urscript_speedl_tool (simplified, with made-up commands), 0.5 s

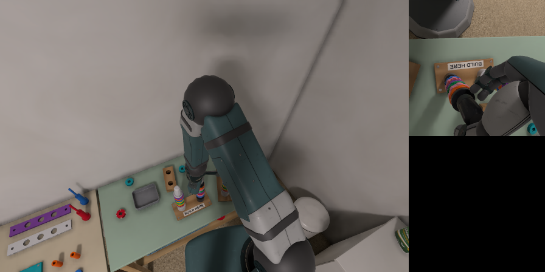R -23 841 414, 16 73 66, -36 67 -65, 50, tips 15 14 124, 24 80 125, 6 79 125. Base. Camera 1083, 0 78 63, 100 0 0

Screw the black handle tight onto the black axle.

speedl(in_tool([0.004, -0.002, 0.005, -0.26, -0.65, -1.14]), a=5)
rq_move(128)
set_thumb([0.000, 0.006, 0.000])
set_index([0.000, -0.007, 0.000])
set_middle([0.000, -0.006, 0.001])
set_base([0.000, 0.000, 0.000])
